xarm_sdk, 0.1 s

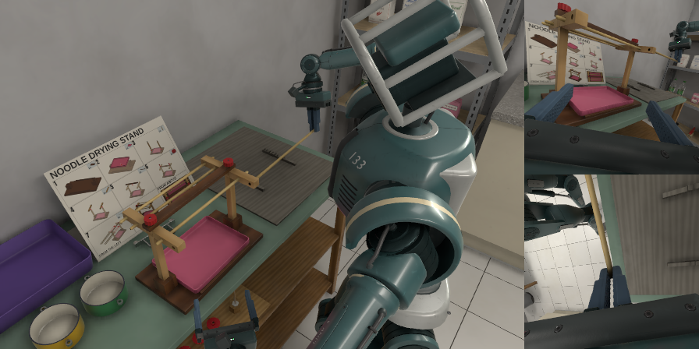R 217 -481 243, -13 30 -94, 86 -43 -26, 6. L 387 146 123, 38 -92 12, -92 -39 -3, 110. Base. Camera 194 700 932, 13 -79 -60, -99 -16 -1
right.set_servo_cartesian([216.8, -481.1, 242.8, -164.6, -11.6, 60.3])
right.set_gripper_position(50)
left.set_servo_cartesian([387.4, 146.0, 123.0, -15.2, -82.7, 127.9])
left.set_gripper_position(850)
base.move(0.0, 0.0, 0.0)

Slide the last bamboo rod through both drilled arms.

right.set_servo_cartesian([219.2, -476.3, 242.8, -164.6, -11.7, 60.3])
right.set_gripper_position(3)
left.set_servo_cartesian([387.4, 146.0, 123.0, -15.3, -82.8, 128.1])
base.move(-0.1, 0.0, 0.0)
